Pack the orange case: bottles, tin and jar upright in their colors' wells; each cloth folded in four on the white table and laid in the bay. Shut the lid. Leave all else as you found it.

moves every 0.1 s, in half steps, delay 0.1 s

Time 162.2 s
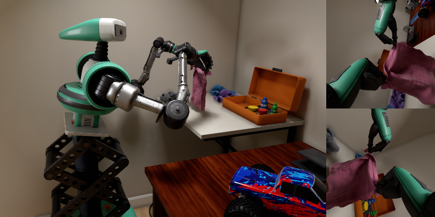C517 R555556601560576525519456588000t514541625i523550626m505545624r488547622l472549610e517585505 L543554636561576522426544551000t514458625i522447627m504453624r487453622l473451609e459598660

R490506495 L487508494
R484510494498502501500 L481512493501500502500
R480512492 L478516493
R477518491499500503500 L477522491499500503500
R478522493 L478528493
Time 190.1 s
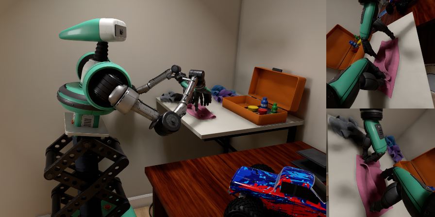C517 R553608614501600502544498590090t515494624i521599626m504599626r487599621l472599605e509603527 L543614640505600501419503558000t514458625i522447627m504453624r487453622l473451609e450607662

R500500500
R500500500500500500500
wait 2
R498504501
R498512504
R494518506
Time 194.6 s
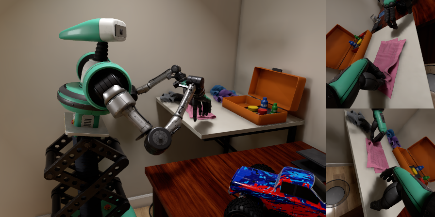C517 R546609575502600501541498591070t515504625i521590626m504590626r487588621l472591608e500609494 L543614640505600501419503558000t514458625i522447627m504453624r487453622l473451609e450607662

R490494533499486491500t500511500i500490500m500488500r500488500l500490501
R487496539498482489500t500511500i500490500m500488500r500488500l500487500
R488498544498482489500t500510500i500490500m500488500r500489500l500489500
R489498545500482488500t500509500i500488500m500494500r500495500l500490500
R489498545500482488500t500509500i500494500m500494500r500496500l500495500
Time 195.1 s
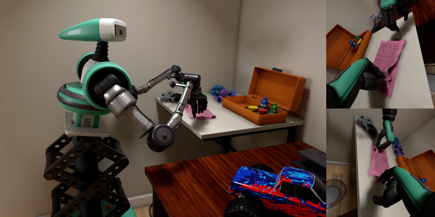C517 R544608586512599500527496596040t515519625i521575626m504572626r487571621l472574609e503608500 L543614640504600501419503558000t514458625i522447627m504453624r487453622l473451609e450607662

R489500548500482488500t500503500i500493500m500496500l500497500
R490506550500484488500i500498500m500499500l500499500
R491510552500484486500t500504499i500495499m500498499
R491514549500482486500t500503500i500499500m500499500
R491516542501484487500m500499500
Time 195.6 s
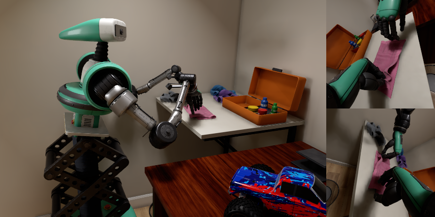C517 R542609598522597502512495599029t515524624i521568625m504569625r487569621l472571609e504608507 L543614640504600501419503558000t514458625i522447627m504453624r487453622l473451609e450607662

R493520529i500501500
R493524519501498497500
R495522510
R498514504
R498508501
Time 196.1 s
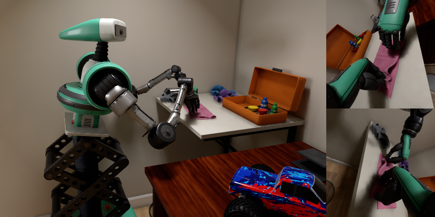C517 R540615604527596504506494600028t515526625i521568625m504568625r487569621l472571609e503610510 L543614640505600501419503558000t514458625i522447627m504453624r487453622l473451609e450607662

hold
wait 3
R502502499
R502506499
R502508499
R500506500
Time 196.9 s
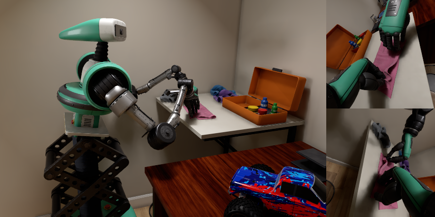C517 R540616604527596504507494600028t515526625i521568625m504568625r487569621l472571609e503610509 L543614640505600501419503558000t514458625i522447627m504453624r487453622l473451609e450607662

R502506499
R503508501
hold
hold
R502506499t501499500
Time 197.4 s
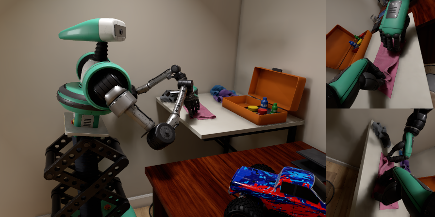C517 R541617604527596504507494600028t514526625i521568625m504568625r487569621l472571609e503611509 L543614640505600501419503558000t514458625i522447627m504453624r487453622l473451609e450607662

hold
hold
Rt501499500i501500500
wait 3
R500506500499500496500
R498508501498500489500
R497508499498500487500
R497508499498500487500i500500501
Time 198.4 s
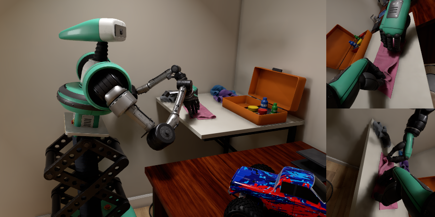C517 R541617604530595504506494600028t515525624i521568625m504568625r487569621l472571609e502611509 L543614640505600501419503558000t514458625i522447627m504453624r487453622l473451609e450607662

Rt501500500
Ri499501501
hold
Ri500502500
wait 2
R502508499t500504500i500495500m500495500r500496500l500495500
hold
